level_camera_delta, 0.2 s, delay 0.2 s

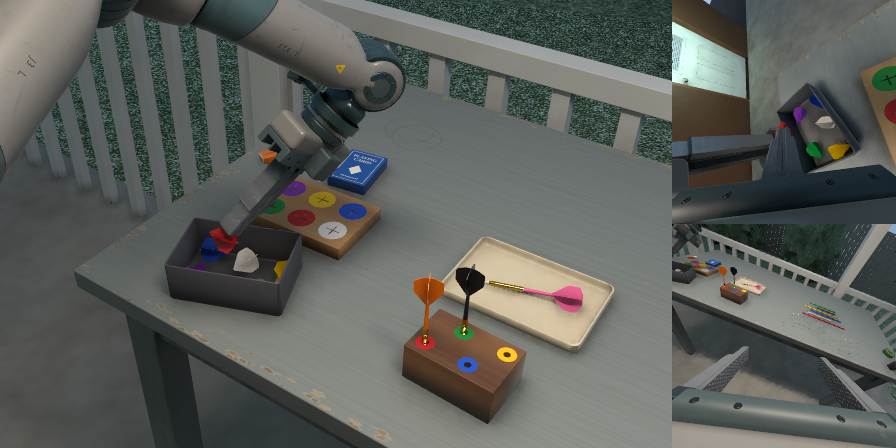R 194 513 105, 43 58 70, 89 -15 -42, 128. L -134 625 817, -67 71 -22, 44 62 65, 0. Camera 741, 0 61 79, 100 0 0

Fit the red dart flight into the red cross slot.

R500500501500500500500 L499498500500500500500
